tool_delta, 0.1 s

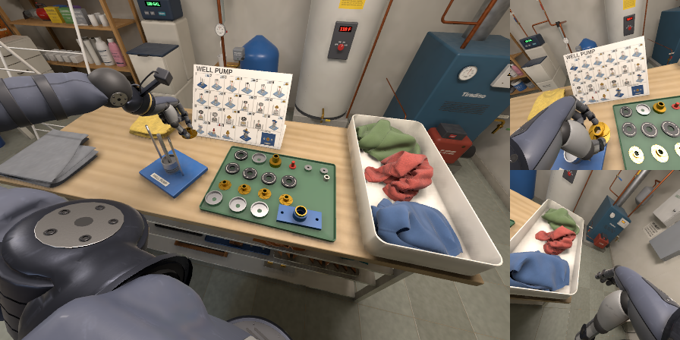R 537 310 107, 0 100 0, 59 0 81, 96, tips 15 -12 123, 21 106 124, 4 106 125, -13 107 122, -28 104 102. L -199 354 494, 38 92 1, 3 0 -100, 15, tips 15 -25 125, 16 -66 126, 6 -45 62, -10 -43 56, -22 -42 51. Base. Head 36 47. Camera 584, 0 73 68, 100 0 0

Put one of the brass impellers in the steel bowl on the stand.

R500500500 L458485482507500482485t501488497i501512497m500500500r500500500l501500500 B500500500 E500500
